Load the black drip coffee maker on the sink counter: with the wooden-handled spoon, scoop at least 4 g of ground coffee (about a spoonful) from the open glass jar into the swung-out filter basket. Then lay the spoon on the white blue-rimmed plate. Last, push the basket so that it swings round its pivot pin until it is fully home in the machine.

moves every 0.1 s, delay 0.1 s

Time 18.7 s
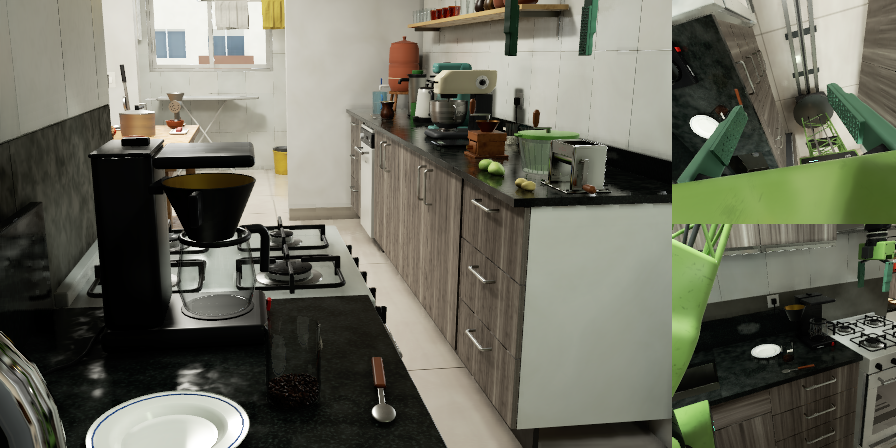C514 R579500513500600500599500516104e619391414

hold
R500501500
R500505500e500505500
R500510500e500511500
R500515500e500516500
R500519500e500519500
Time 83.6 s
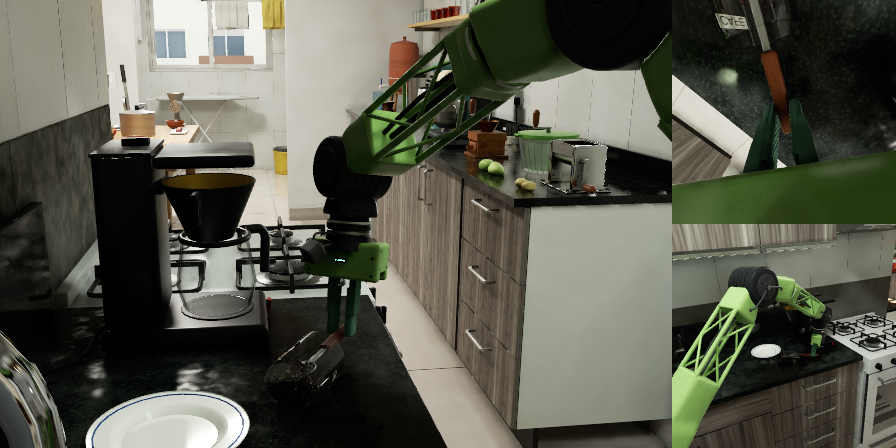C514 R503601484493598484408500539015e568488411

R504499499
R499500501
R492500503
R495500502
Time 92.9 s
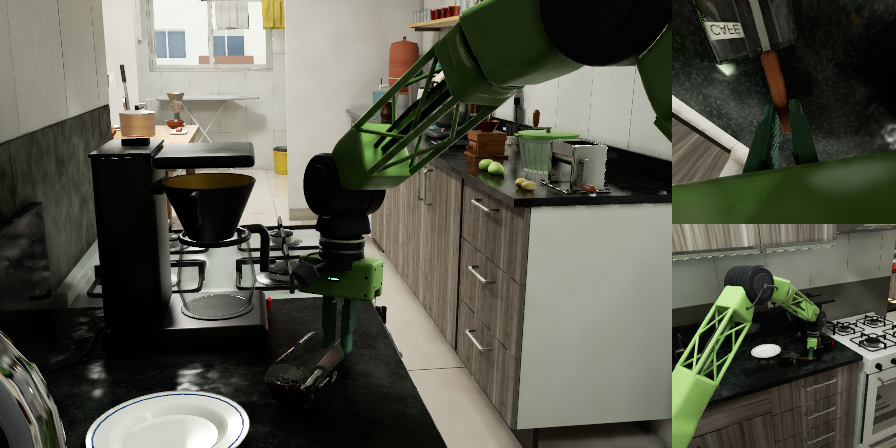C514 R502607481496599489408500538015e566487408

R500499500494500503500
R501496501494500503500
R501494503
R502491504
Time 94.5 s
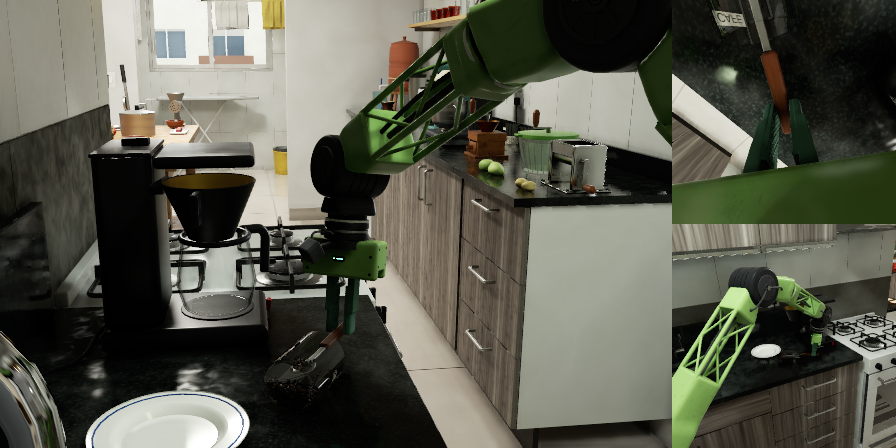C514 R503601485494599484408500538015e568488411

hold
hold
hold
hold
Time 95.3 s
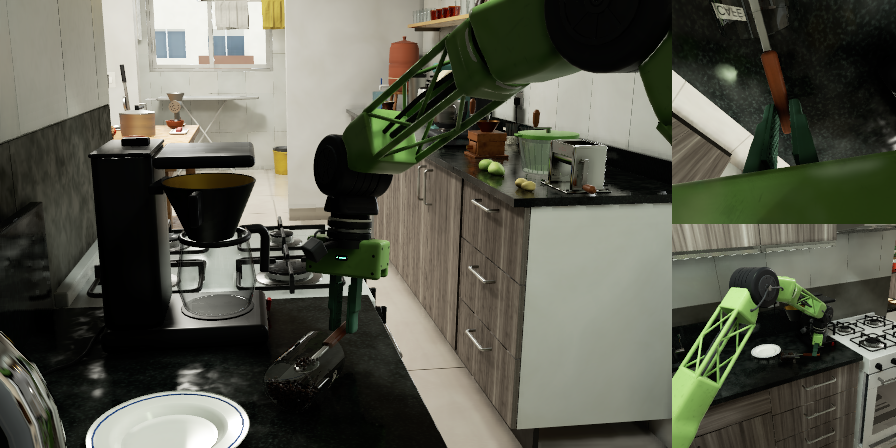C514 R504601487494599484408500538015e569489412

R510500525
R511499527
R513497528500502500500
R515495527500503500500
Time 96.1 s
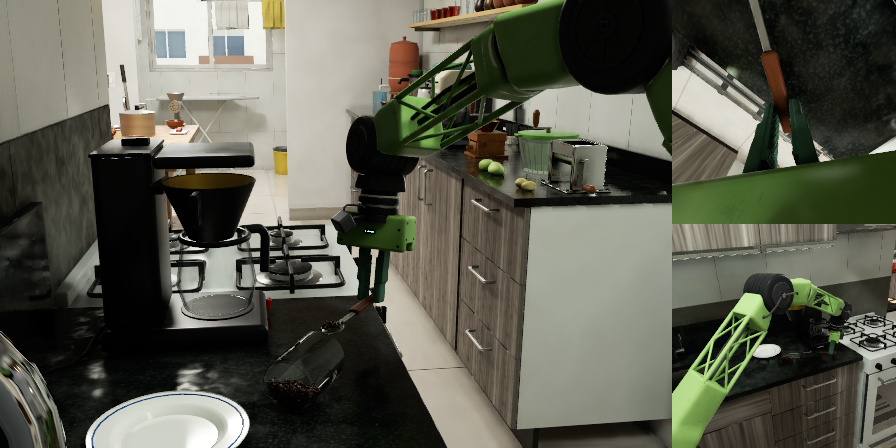C514 R515595505492599485413500549015e575494421

R511464494500517500500
R508463493500517500500
R505462491500517500500
R503462490499516500500
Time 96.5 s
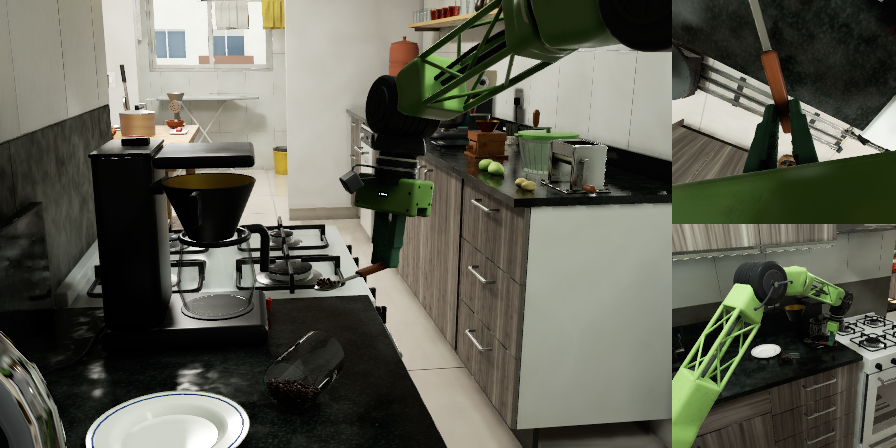C514 R519580502488599488428500570015e582484415

R500462488499516500500
R498462488500516500500
R496462486500516500500
R495463484500516500500
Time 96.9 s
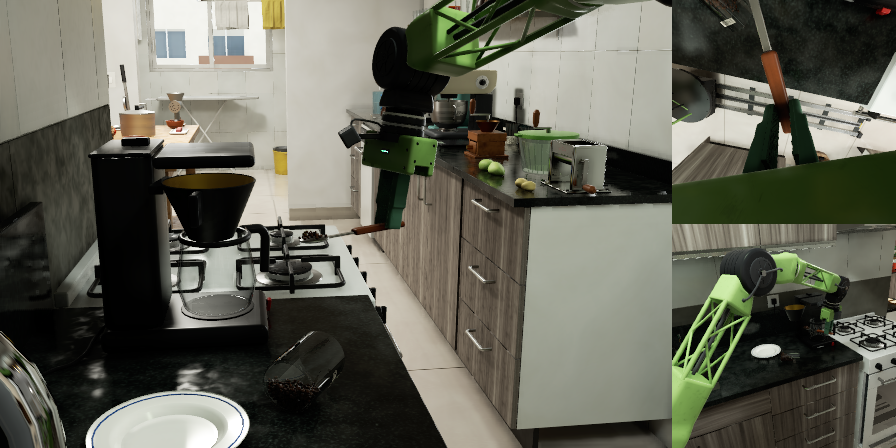C514 R519563497485599491447500585015e585476407

R493464482500516500500
R491464481500517500500
R489468480500517500500
R488472480500516500500
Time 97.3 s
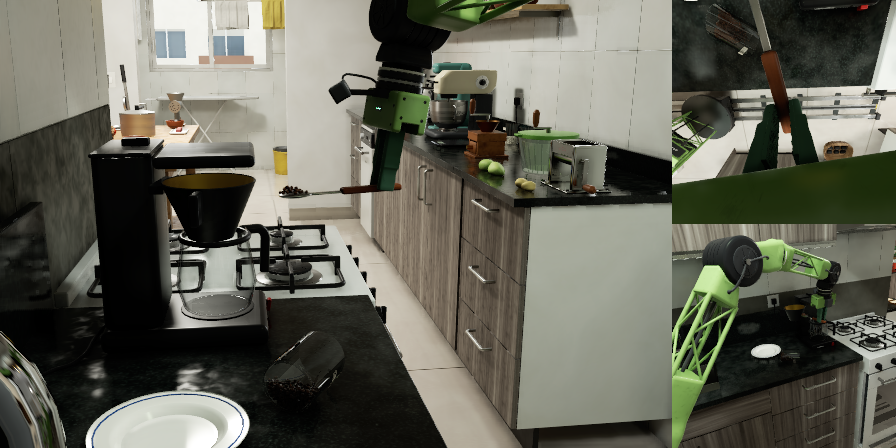C514 R516548490484599495470500595015e587468398

R482479483500512500500
R476487488501509500500
R471494493502505500500
R469496496504502501500
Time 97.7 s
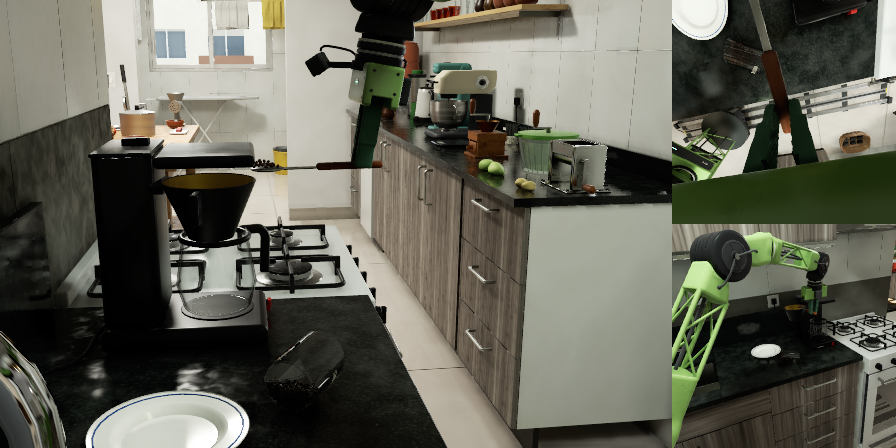C514 R508540483483599499487499599015e585464391

R470498500507500501500
R474499501511499501500
R480498502515499500500
R485497503519499500500
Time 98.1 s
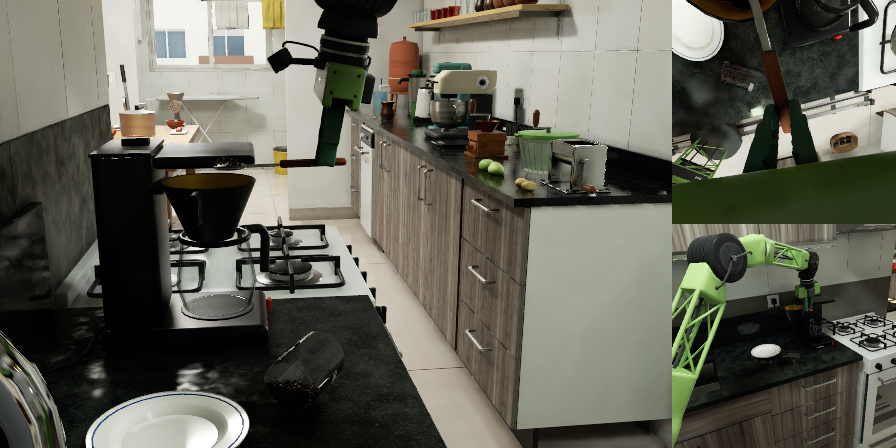C514 R496539483483598511487487598015e580465388

R489496504522499500500
R492496504523498499500
R495495504524498498500
R497494504525498498500
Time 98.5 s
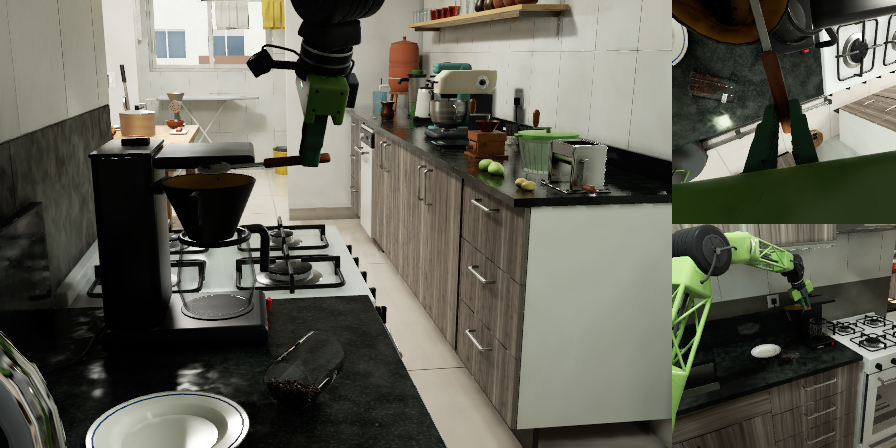C514 R491538485483590540484458589015e579460378

R497494503523497499500
R497494502520497499500
R498495501518498499500
R498495500517498499500
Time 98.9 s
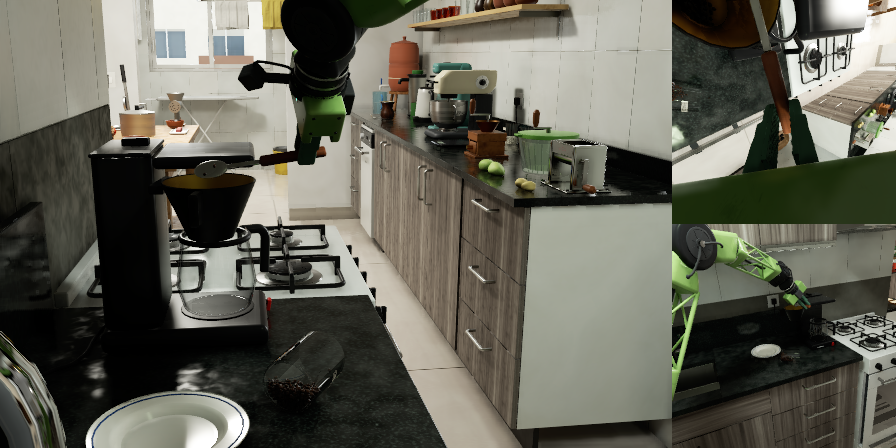C514 R490535486483574565480432571015e580456369

R498496501516498498500
R498497501514499499500
R498497500511499499500
R499497500507499499500
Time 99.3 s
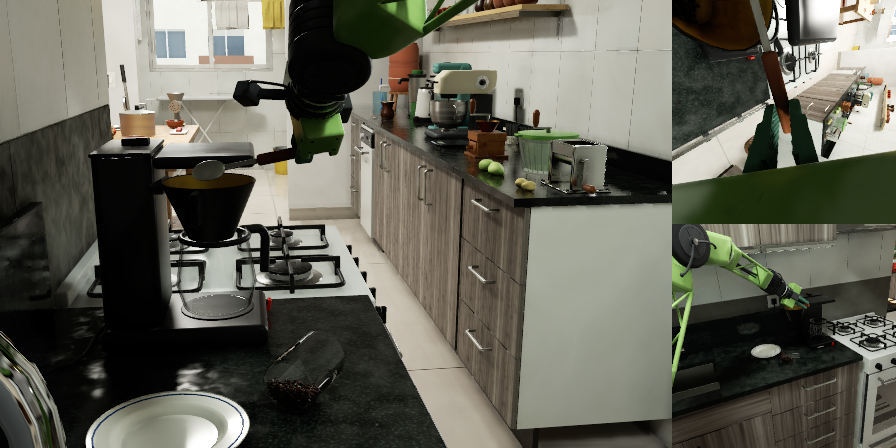C514 R489534486483558580478419554015e580454365

hold
R500500500501500500500
hold
hold
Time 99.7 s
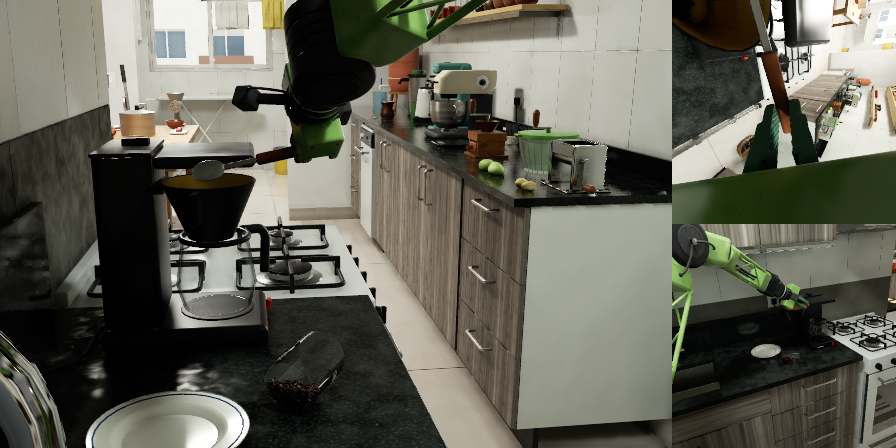C514 R489533486482555582477417550015e580454364

R508499500497500501500
R516498500494501501500
R528497500490502502500
R534498500486502502500
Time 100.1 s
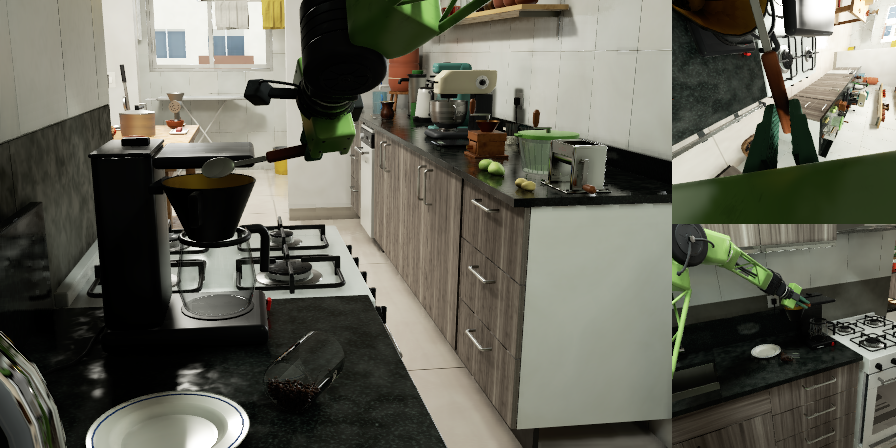C514 R493533486483559579478420555015e582453364

R541499498485502503500
R544503495486502502500
R542511488488502501500
R531523478489501500500
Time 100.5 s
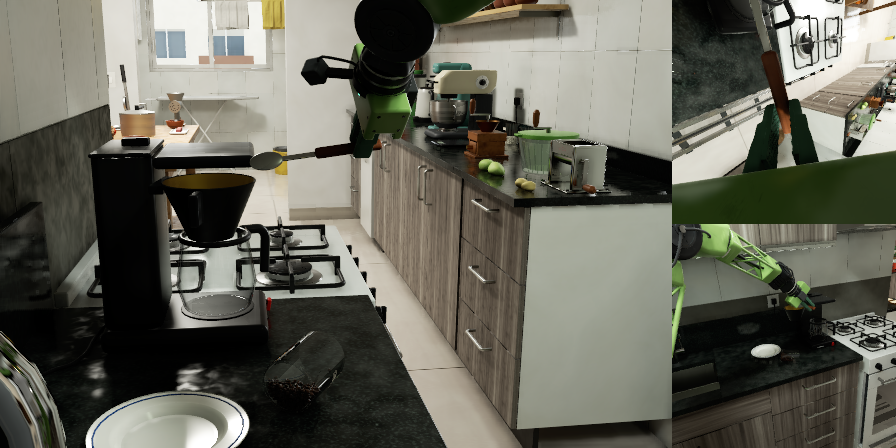C514 R511534485482573566483432571015e593448362

R513532467487501499500
R496538460482502498500
R483540457478502498500
R474540456477502498500
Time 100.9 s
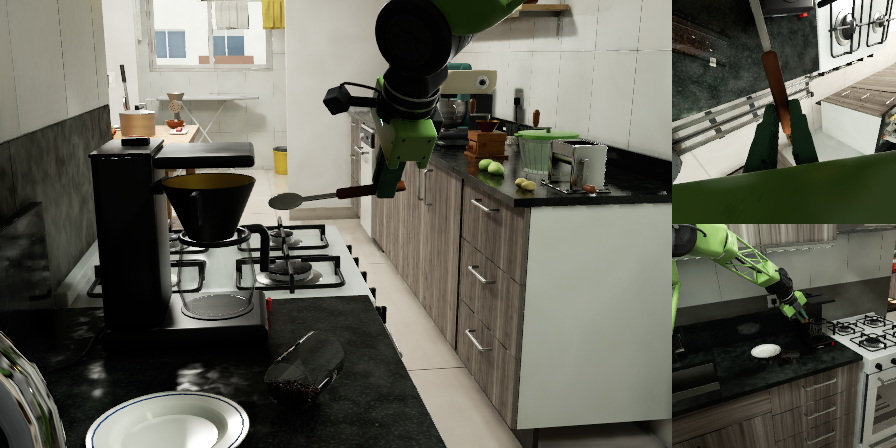C514 R515547470485586549484449584015e596446360

R469540456477502499500
R466540457477501499500
R464541458478501499500
R462541461481501500500
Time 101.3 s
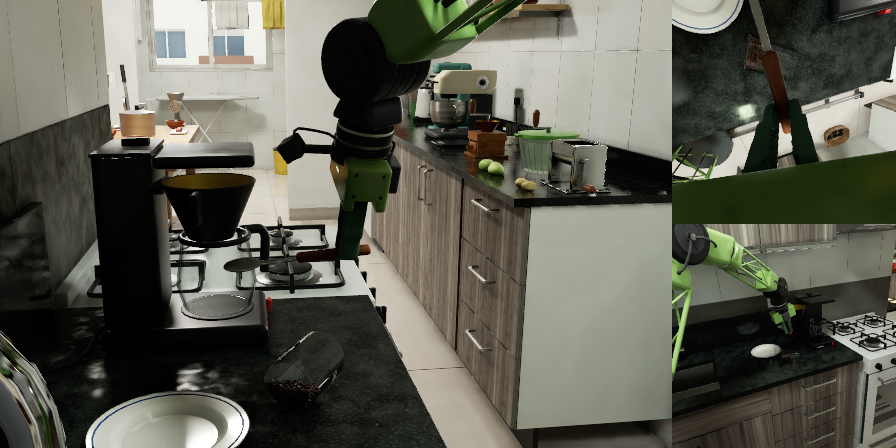C514 R502564452487597520485479597015e586452365

R461541463484501500500
R461540467489501500500
R460540471493501500500
R461539476
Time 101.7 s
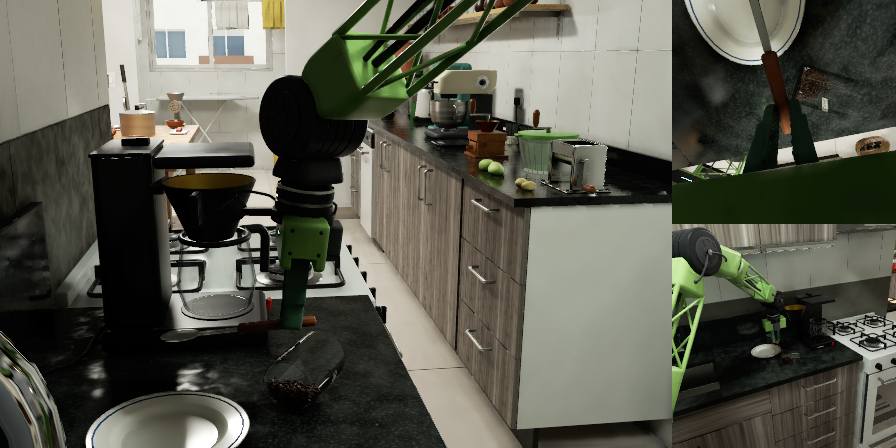C514 R486581437488599500487498599015e572460371

R466534483
R476525490
R487514495
R494506498
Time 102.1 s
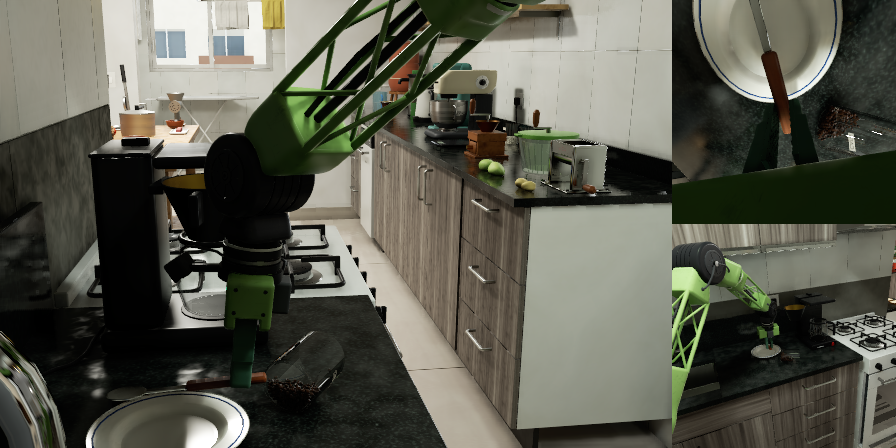C514 R473594431488599499487500599015e559468373

hold
hold
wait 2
R500504500
R500508500
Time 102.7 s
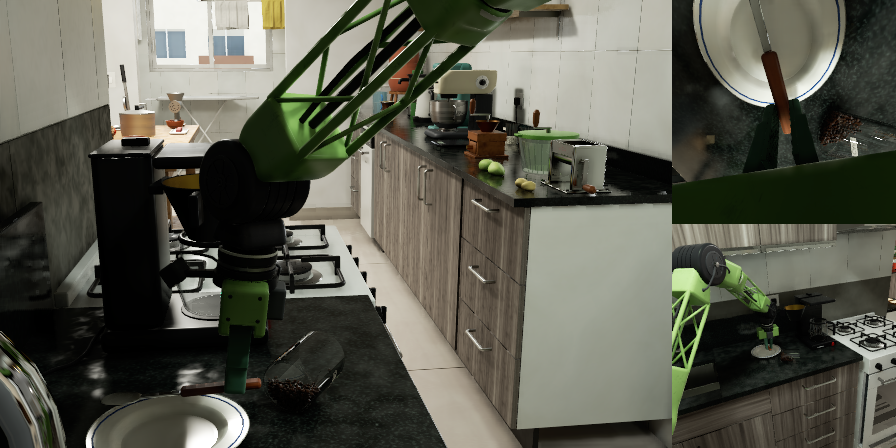C514 R472595430487599499487500599015e558469373

R500514500
R500517500
R499516500
R499512500
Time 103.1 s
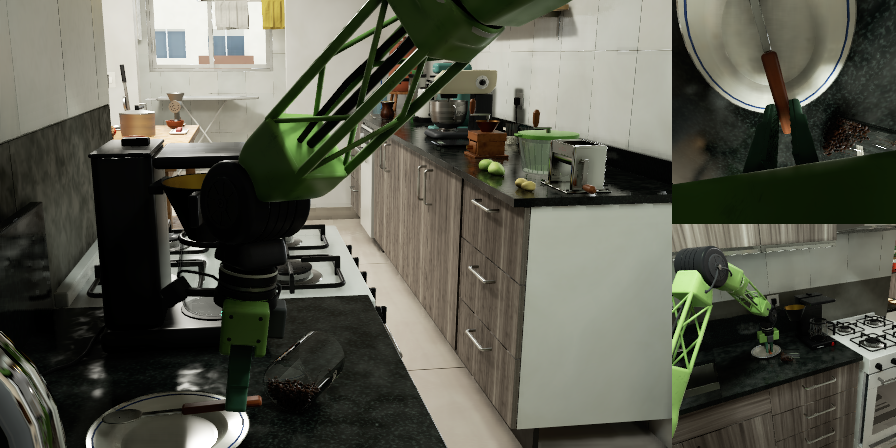C514 R472601430488599499487500599015e556471374

R500508500
R500505500
hold
R500500500500500500517
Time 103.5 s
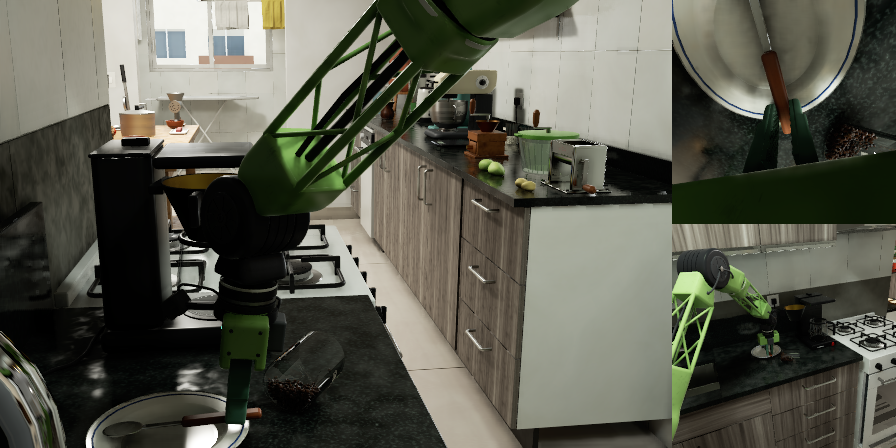C514 R472604431487599499487500599015e554473375

hold
hold
hold
hold
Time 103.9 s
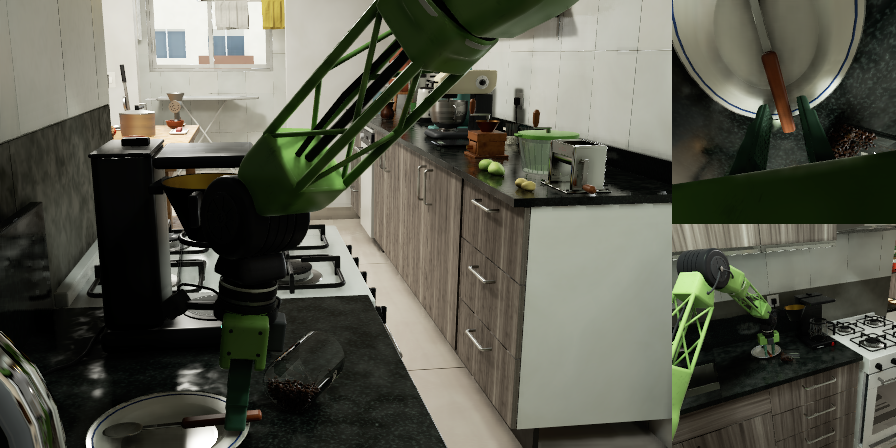C514 R472604431487599499487500599032e554473375

hold
R500494500
R500486500500499501500
R501475503499495504500
R503469508498490507540
R507472516497486510540
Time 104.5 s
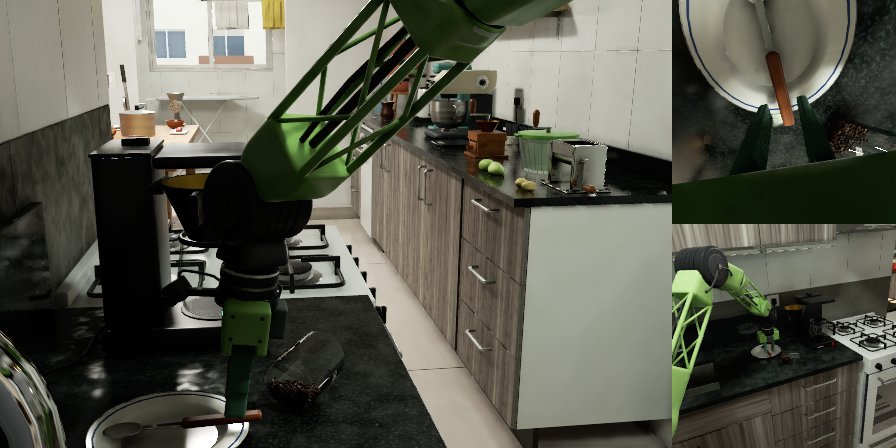C514 R472599431485599498484500599032e557470374

R510479522496483512540
R513484529495481514540
R517486534494480514540
R521490540493480513535
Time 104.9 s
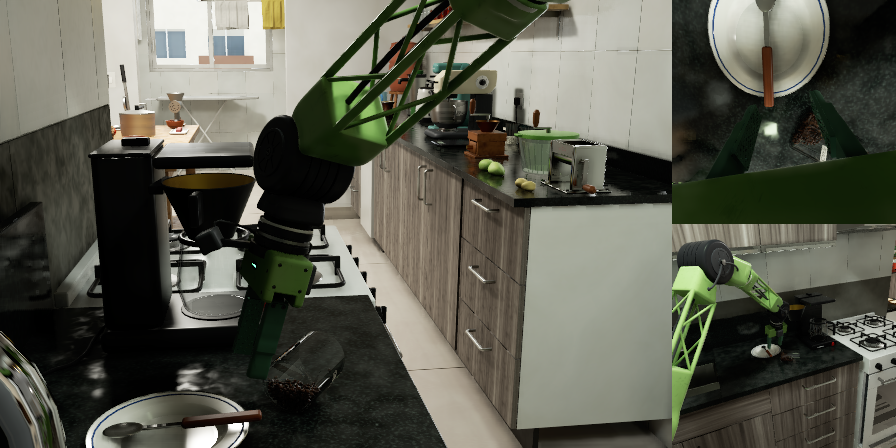C514 R476589440471595487461500592069e566468380

R524493545491479513500
R527496548489478514500
R528500546487476514500
R527503540486475513500
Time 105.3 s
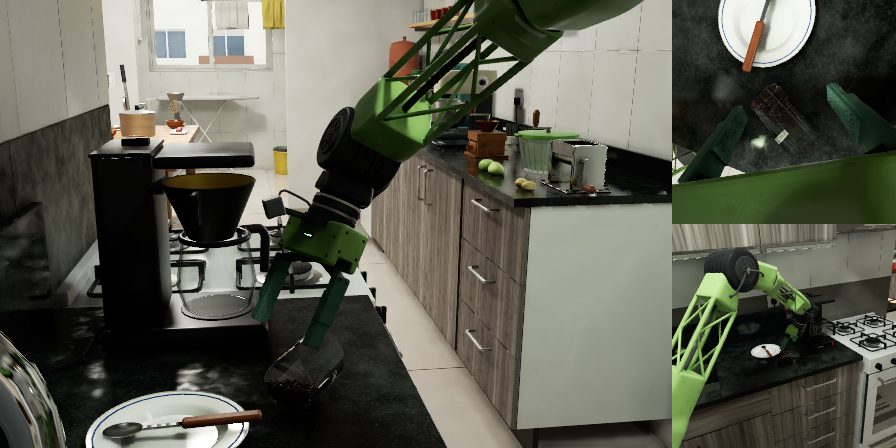C514 R486585458460585465435501576104e573476399

R522506528485476511500
R516508516485477509500
R508508505488482507500
R504507499492489504500
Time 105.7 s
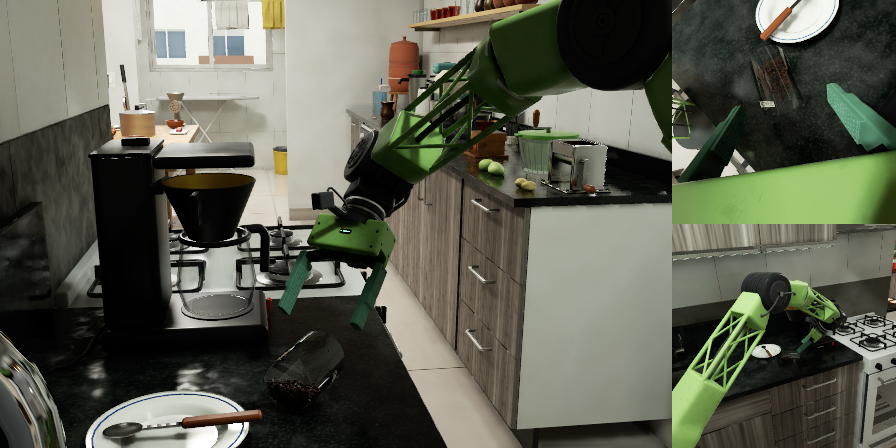C514 R496586471465568436412500548104e573495422

R502502497496494501500
R500501498498498500500
hold
hold
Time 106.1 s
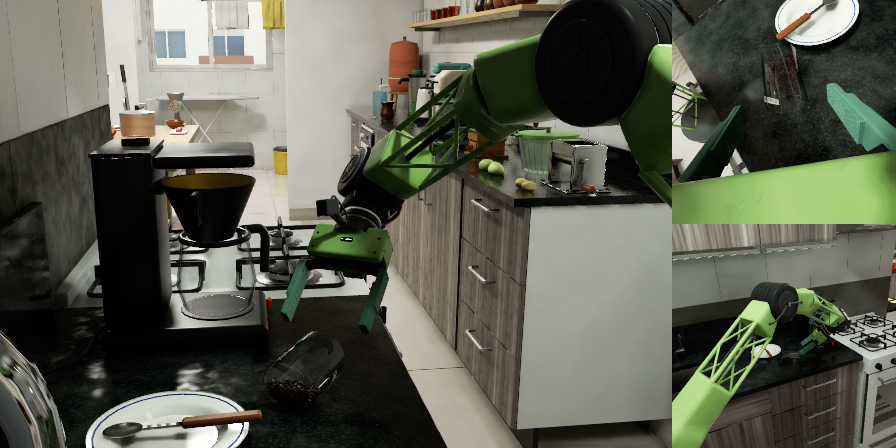C514 R497588471470562427408500538104e571502426

R498504496
R497508492
R494514484
R492519478
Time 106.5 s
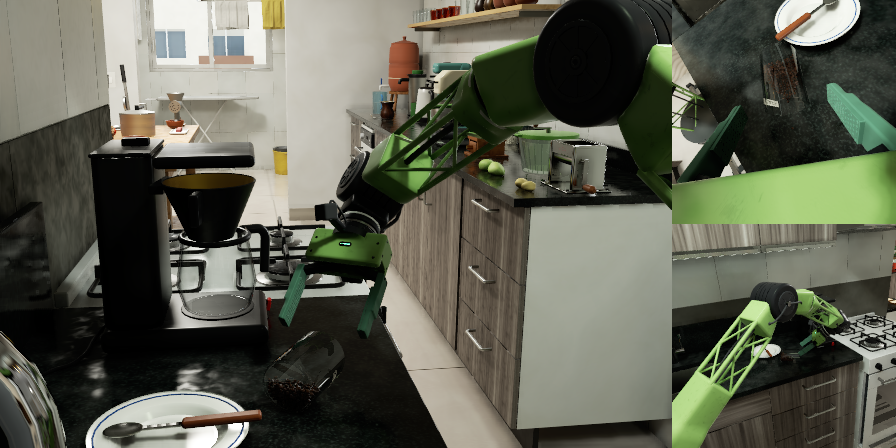C514 R496590469470562427408500539104e571502426

R489522474
R489522474
R491519478
R494514483
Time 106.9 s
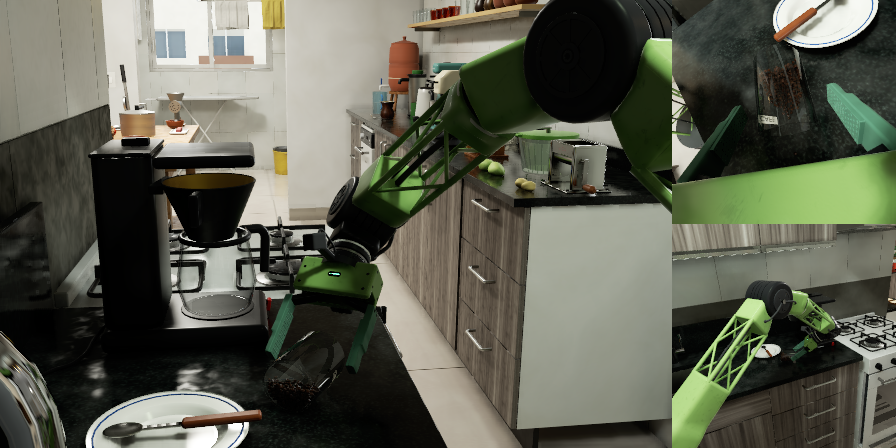C514 R492598458470562427408500539104e567500422

R496509489
R497505494
R499502498
hold
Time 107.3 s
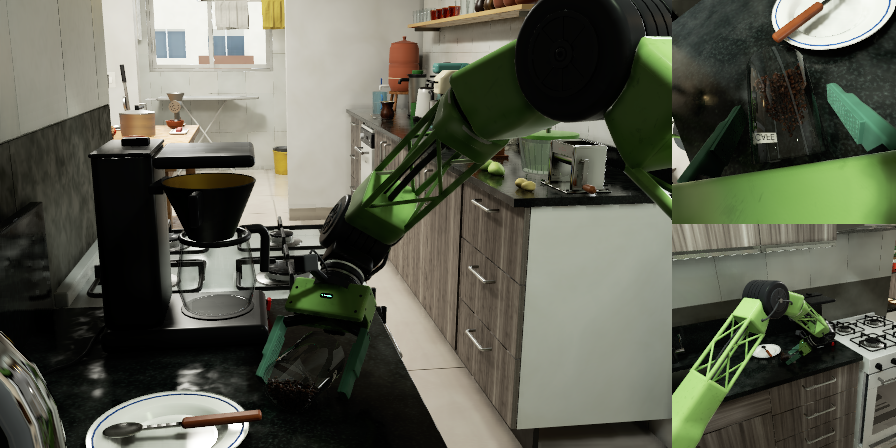C514 R490603453470562427408500539104e565500420

R500500500500500500460
R500500500500500500460
R500500500500500500460
R500500500500500500470
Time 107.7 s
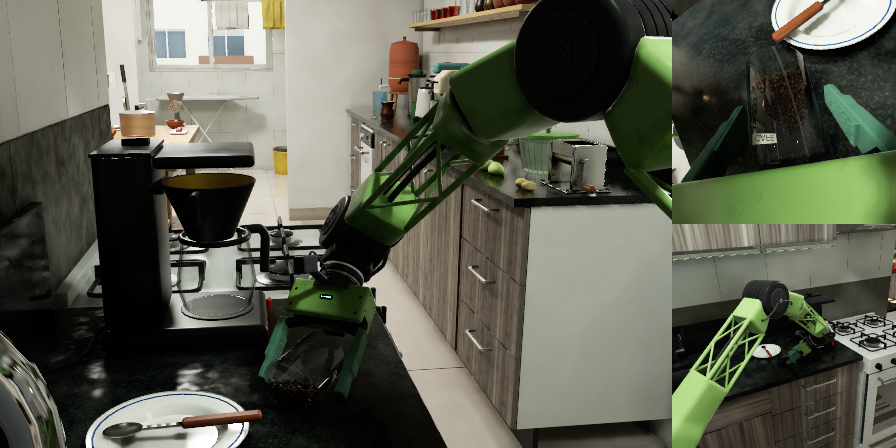C514 R490603453470562427408500539091e565500420

hold
hold
hold
hold
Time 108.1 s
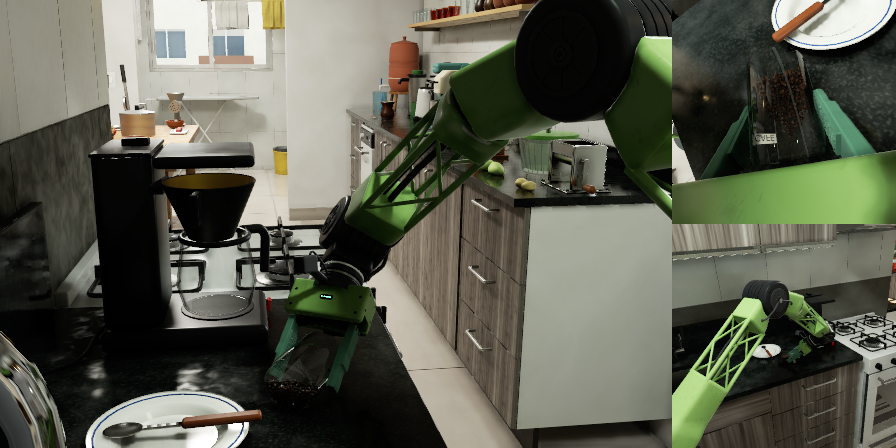C514 R490603453470562427408500539069e564500420

hold
hold
R500498500502500499500
R500495501505500498500
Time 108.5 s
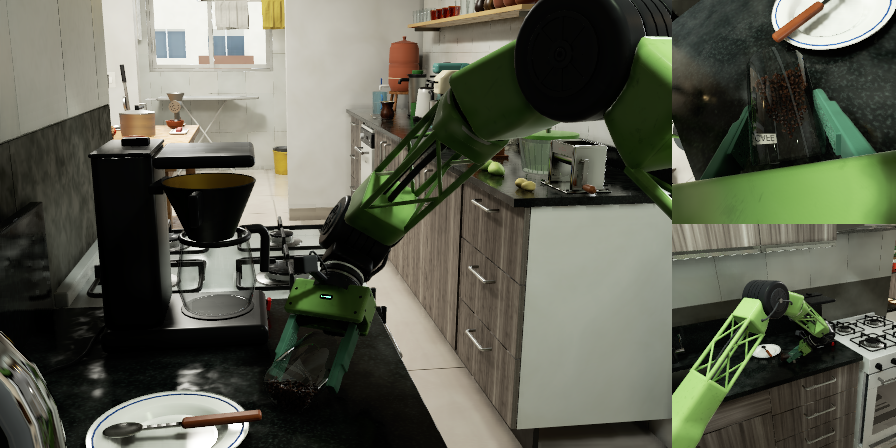C514 R490603453470562427408500539069e564500420

R500491501511500496500
R500488502516500494500
R500486501520500492500
R500488502521500491500
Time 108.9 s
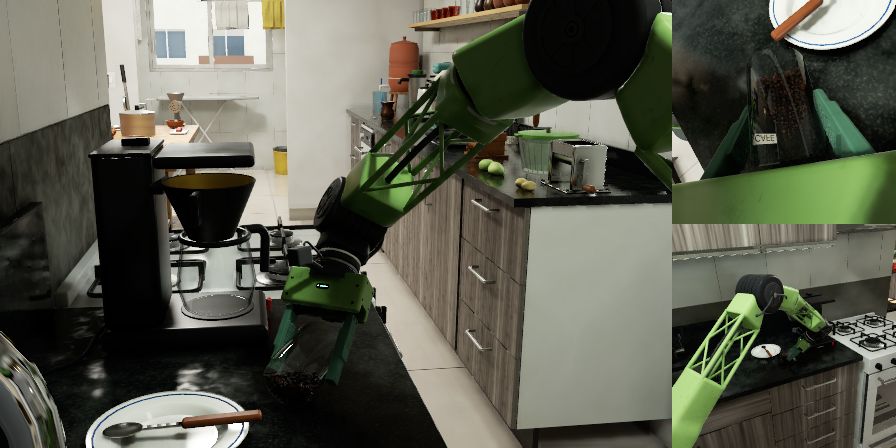C514 R490600454473573437408500539069e565493414

R499489502522500491500
R499491503523500490500
R499493502523499490500
R500494502522499491500
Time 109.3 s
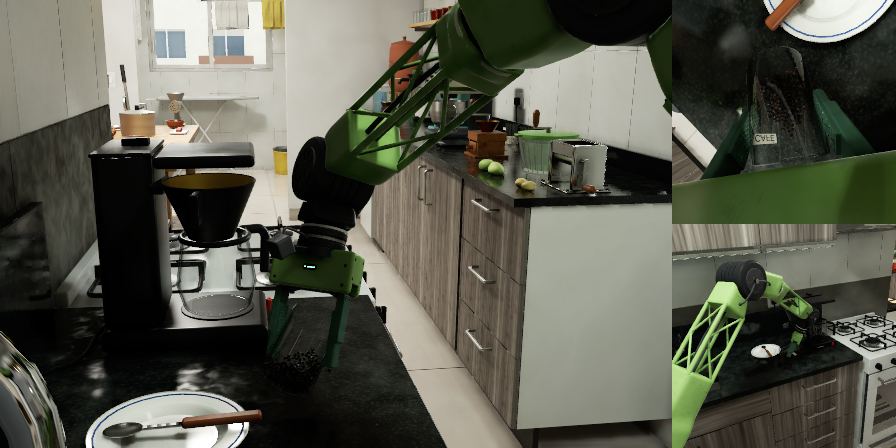C514 R490596455485592463408500539069e565482401

R501496503522500491500
R500496503523500490500
R499497503523500490500
R500498503522500491500
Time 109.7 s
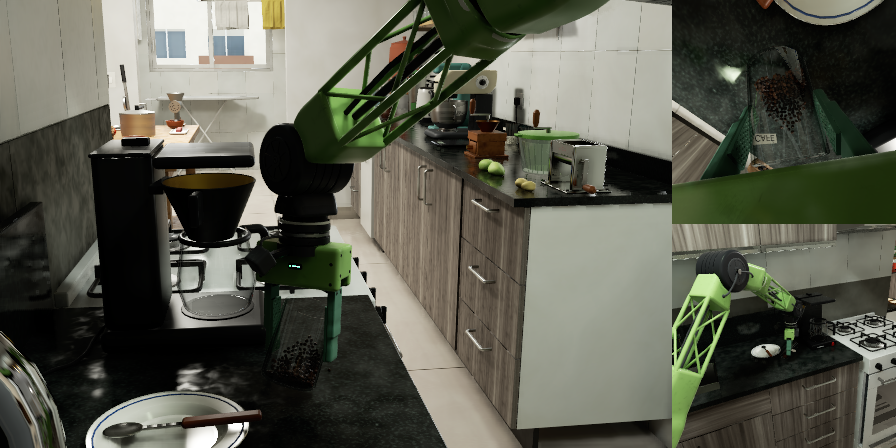C514 R490594456498600495408500538069e563474388

R501499503522500491500
R499501502522500491500
R499502502521500491500
R500503502520500492500
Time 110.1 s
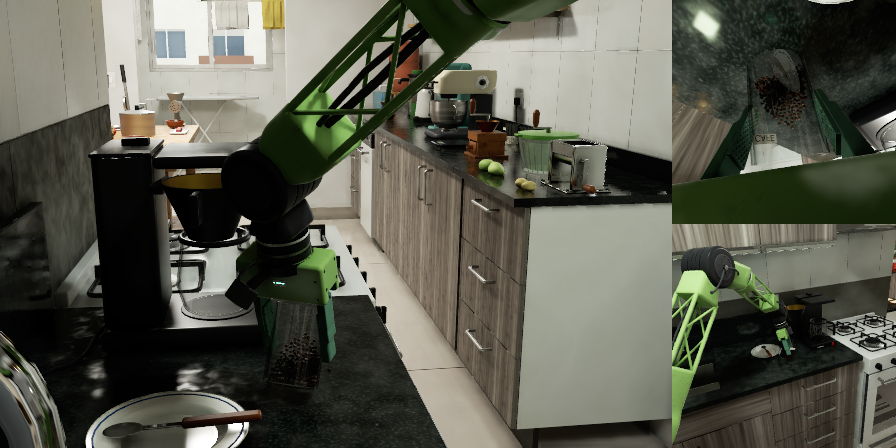C514 R490594457511596526408500538069e558472378

R500505502517500493500
R500506501514500494500
R500507501512500495500
R500507500509500496500
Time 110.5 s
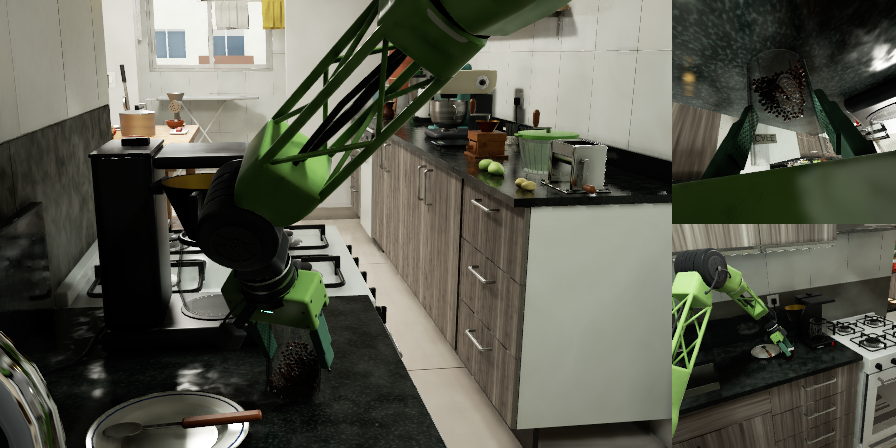C514 R490596458520585549408500538069e552473373

R500505500506500497500
R500503501
hold
R501502500501500500535
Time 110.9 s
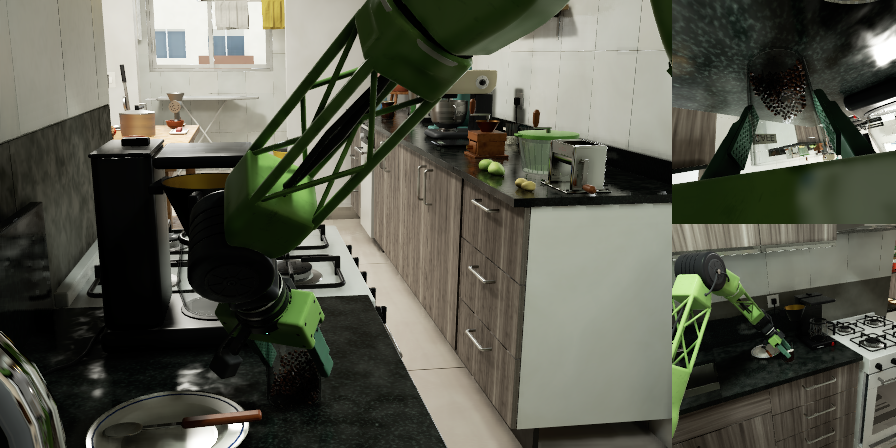C514 R490598458524579557408500538069e549475372

hold
R500501500
hold
hold
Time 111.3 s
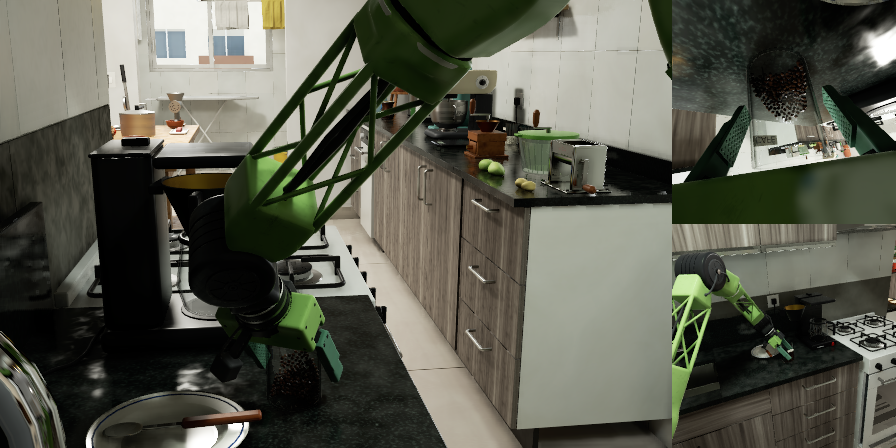C514 R490598458524578557408500538099e549475372

hold
hold
hold
R499494496
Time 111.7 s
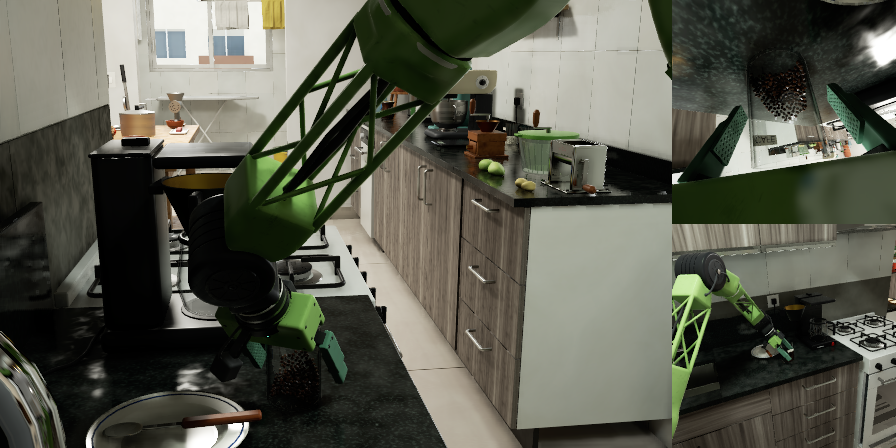C514 R490598458524578557408500538104e549475372

R497486492
R493473484
R491465479499501500500
R491462477496505502500
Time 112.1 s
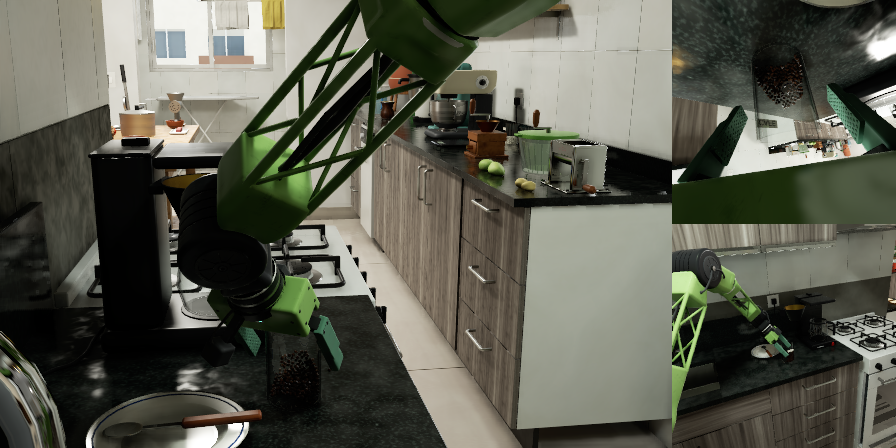C514 R488590453524579557408500538104e550472368

R492465479493510504460
R493471482489517506460
R494475485486523509460
R493477489485526512460
